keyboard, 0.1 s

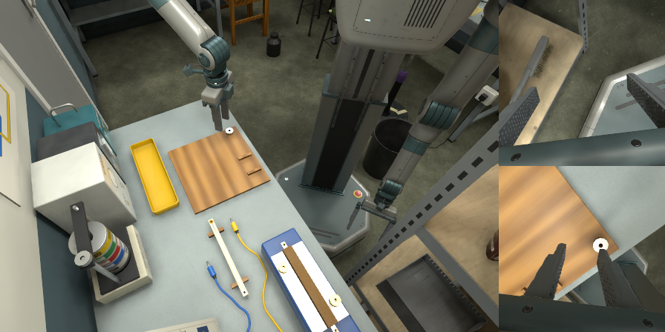R -104 711 684, 0 100 0, 35 0 94, 46. L 486 1208 480, -23 88 -41, -88 -1 47, 128. Base. Camera 1667, -1 82 57, 100 2 0

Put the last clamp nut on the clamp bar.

R> d3 f8 w5
